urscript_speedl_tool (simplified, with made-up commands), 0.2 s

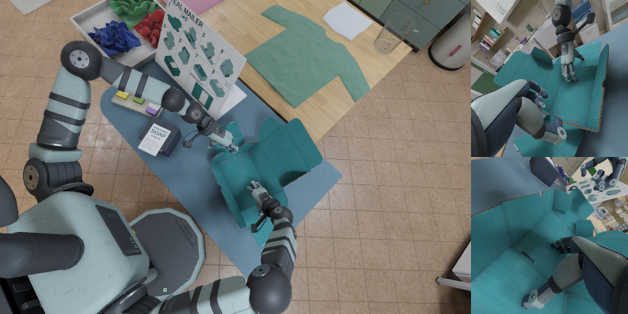R 128 946 159, -8 100 -2, -37 -1 93, 81, tips 12 -17 99, 18 93 101, 1 98 98, -11 99 97. L 3 824 313, 2 99 -17, -98 5 18, 29, tips 13 -10 91, 13 -68 91, 5 -36 62, -9 -33 56. Base. Camera 1814, 5 94 33, 100 -6 0

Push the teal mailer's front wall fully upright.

right: speedl(in_tool([0.000, 0.000, 0.000, 0.00, 0.00, 0.00]), a=5)
right: rq_move(0)
right: set_thumb([0.000, -0.010, -0.004])
right: set_index([0.000, 0.000, 0.000])
right: set_middle([0.000, 0.000, 0.000])
right: set_ring([0.000, 0.000, 0.000])
left: speedl(in_tool([0.070, 0.009, 0.049, 0.07, 0.08, -0.73]), a=5)
left: rq_move(163)
left: set_thumb([0.000, 0.000, 0.000])
left: set_index([0.000, 0.000, 0.000])
left: set_middle([0.000, 0.000, 0.000])
left: set_ring([0.000, 0.000, 0.000])
set_base([0.000, 0.000, 0.00])
